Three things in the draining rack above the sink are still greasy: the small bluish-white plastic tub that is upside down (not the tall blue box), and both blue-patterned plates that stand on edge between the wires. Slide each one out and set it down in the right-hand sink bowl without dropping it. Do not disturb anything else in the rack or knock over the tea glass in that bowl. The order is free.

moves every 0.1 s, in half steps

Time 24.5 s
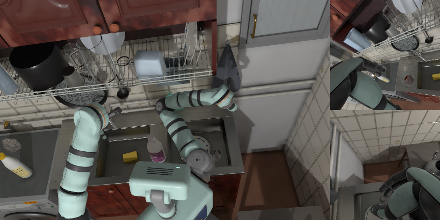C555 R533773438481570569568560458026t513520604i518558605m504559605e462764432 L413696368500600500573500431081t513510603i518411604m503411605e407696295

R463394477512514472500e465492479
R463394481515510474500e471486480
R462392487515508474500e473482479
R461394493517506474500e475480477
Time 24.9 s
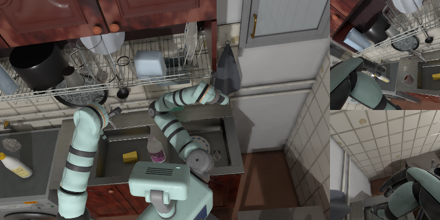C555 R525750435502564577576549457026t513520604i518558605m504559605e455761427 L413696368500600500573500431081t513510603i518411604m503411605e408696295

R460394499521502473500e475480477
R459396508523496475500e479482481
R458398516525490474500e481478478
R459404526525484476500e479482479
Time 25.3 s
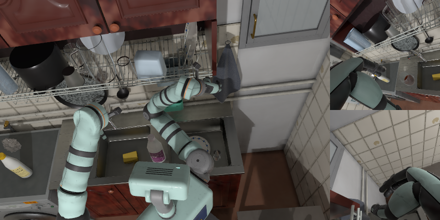C555 R516728438511550586585539466026t513520604i518558605m504559605e450757422 L413696368500600500573500431081t513510603i518411604m503411605e408696295

R462408535525482476500e488480484
R464412545525480478500e493488491
R465420553526480480500
R472438562520484483500
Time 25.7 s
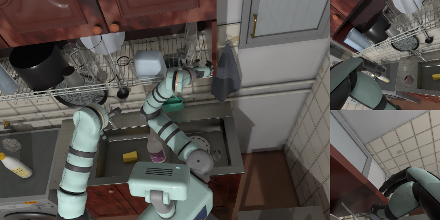C555 R508710448505533594594530485026t513520604i518558605m504559605e448753420 L413696368500600500573500431081t513510603i518411604m503411605e408696295

R480456573515488488500
R489478580
R494494577506498497500
R499500549
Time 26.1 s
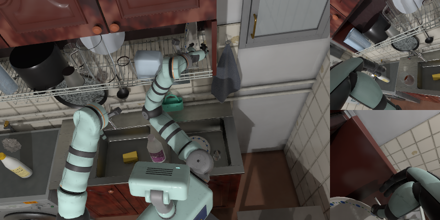C555 R504704465502527596596525491026t513520604i518558605m504559605e451755422 L413696368500600500573500431081t513510603i518411604m503411605e407696295

R500498516
hold
hold
hold
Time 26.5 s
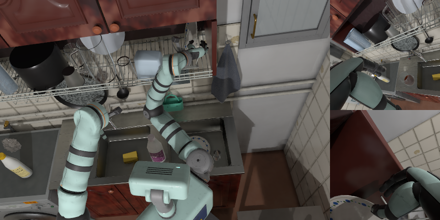C555 R505705468502526597596525492026t513520604i518558605m504559605e451755423 L413696368500600500573500431081t513510603i518411604m503411605e408696295

hold
R503500522
R504504548498500500500
R503506550
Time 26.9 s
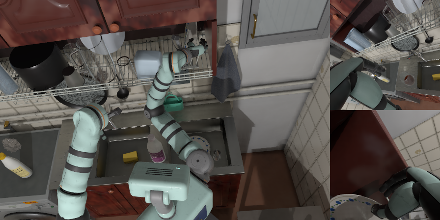C555 R505705473502527596596525492026t513520604i518558605m504559605e453756424 L413696367500600500573500431081t513510603i518411604m503411605e407696295

R501506540
R499506536e514516514
R496506531
R498502516
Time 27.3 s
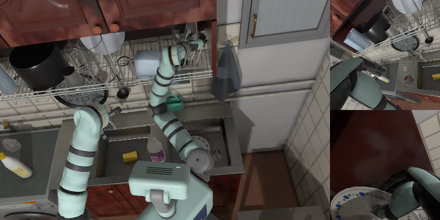C555 R505708482502527596596525491026t513520604i518558605m504559605e455758427 L413696368500600500573500431081t513510603i518411604m503411605e407695295

hold
hold
hold
hold
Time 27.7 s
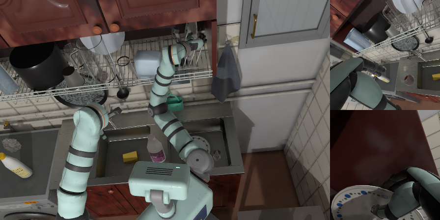C555 R504708483502527596596525492026t513520604i518558605m504559605e456759427 L413696368500600500573500431081t513510603i518411604m503411605e407695295

hold
Rt500504500i500495500m500495500
hold
Rt500504500i500495500m500495500
Rt500504500i500495500m500495500
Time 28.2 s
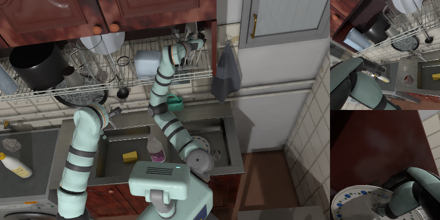C555 R505708483502527596596525492017t513524604i517553605m504553605e456759427 L413696368500600500573500431081t513510603i518411604m503411605e407695295

Ri500495500m500495500
Rt500503500i500495500m500495500
Rt500504500i500495500m500495500
Ri500495500m500500499
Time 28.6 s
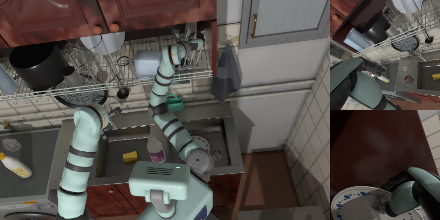C555 R505708483502527596596525492007t513528604i518548606m504548606e456759427 L413696368500600500573500431081t513510603i518411604m503411605e407695295

Rt499504500i500494500m500501500
Rt499504500i500495500m500502500
Rt500504500
Rt500504500i500499499
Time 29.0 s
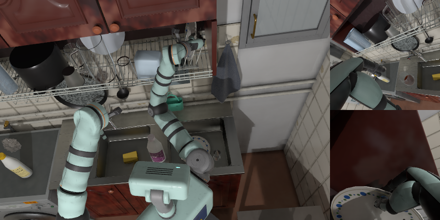C555 R505708483502527596596525492003t513531605i518544606m504550605e456759427 L413696368500600500573500431081t513510603i518411604m503411605e407695295

R501490490t501510496i499491496m500496498
R504478481t502520491i498484493m500493497
R508472467t505528485i498480490m500490496
R507474447t506530483i498480489m500492496
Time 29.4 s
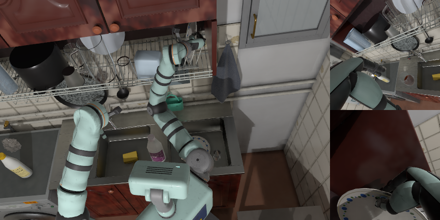C555 R505704479501527596596525492000t512532604i518541605m503545604e455756426 L413696368500600500573500431081t513510603i518411604m503411605e407695295

R507478434t506531483
R507478430t506530483
R508468440i498479488
R510450454
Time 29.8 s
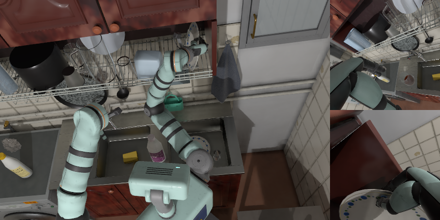C555 R507699466502527596596525492000t511533604i517541605m503547604e453751423 L413696367500600500573500431081t513510603i518411604m503411605e407695295

R511436464
R510430470
R509444479i498480489m502490496e519454489
R504470487
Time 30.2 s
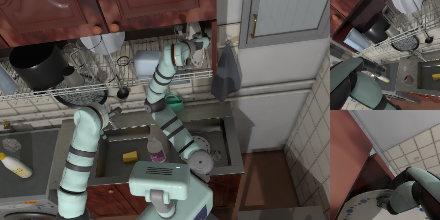C555 R509687462502527596596525491000t509534603i517541605m504548605e456738419 L413696368500600500573500431081t513510603i518411604m503411605e407695295

hold
Rt509527485m500488494
hold
R499492478
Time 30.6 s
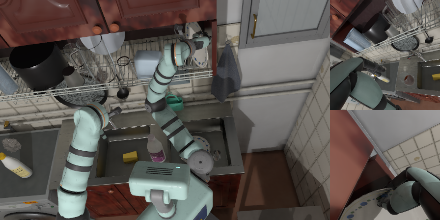C555 R509687462502527596597525491000t509535603i518541605m505549605e457738419 L413696368500600500573500431081t513510603i518411604m503411605e407695295

R501488449t511527485m499487493
R506486423
R507490406
R511498400500498502500
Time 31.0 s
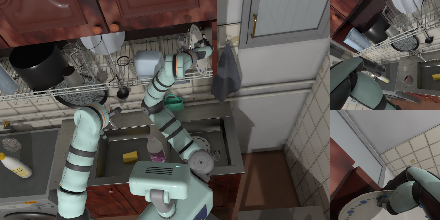C555 R510686445501527596597525492000t509534603i518541605m504549605e454735415 L413696368500600500573500431081t513510603i518411604m503411605e407695295

R517504399499494504500
R525512402495488507500t512528484
R537524404489482510500e511448462
R542534411485476512500e521442459
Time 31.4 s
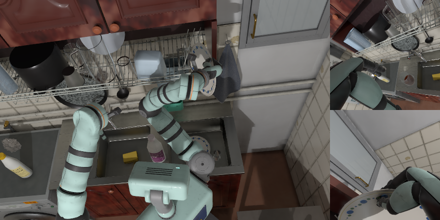C555 R515691425489531594595530501000t510534603i518541605m504548604e454726407 L413696368500600500573500431081t513510603i518411604m503411605e407695295

R546544423484472512500
R543554442482470513500
R531562463480470513500
R522570481480472513500e517472477
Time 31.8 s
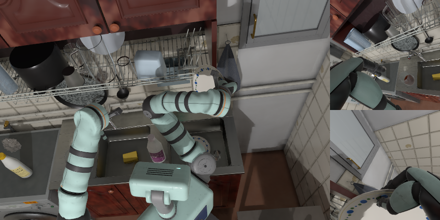C555 R523704414465541584590540517000t510534603i518541605m504549604e459715400 L414696367500600500573500431081t513510603i518411604m503411605e408696295

R516576496479472511500e514480482
R509580507479470509500t513528484e518488498
R508584513477470509500e519492509
R506586517477472507500e521500523
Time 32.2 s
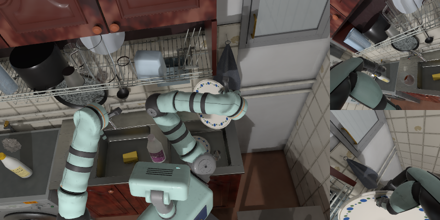C555 R524724416444550566581550530000t510534603i518541605m504549604e463712398 L413696368500600500573500431081t513510603i518411604m503411605e408696295

R505588522477472507500e525508537
R502592526477472507500e523512539
R500594530479472507500e522520543
R496596531479474507500e522532556
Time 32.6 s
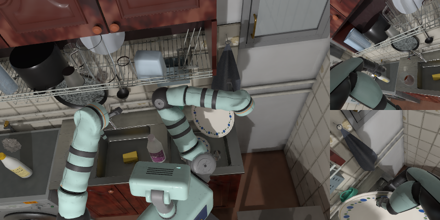C555 R524746422429556543571560537000t510534603i518541605m504549605e468715407 L414696368500600500573500431081t513510603i518411604m503411605e407695295

R494596531480476505500e518546560
R490594532482476502500
R486594530484478500500t514528483m500486492
R484594530486480500500
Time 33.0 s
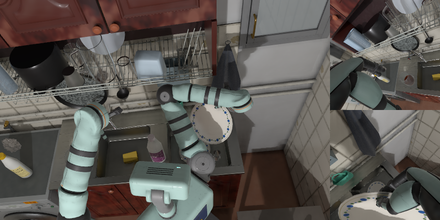C555 R521768429422559522562566541000t511534603i518541605m504549605e470726420 L414696368500600500573500431081t513510603i518411604m503411605e408696295

R484594530488482500500
R480594531490484497500e485572538
R478592531491486495500t513530483m501488493e478576531
R476592532493488495500e473574522
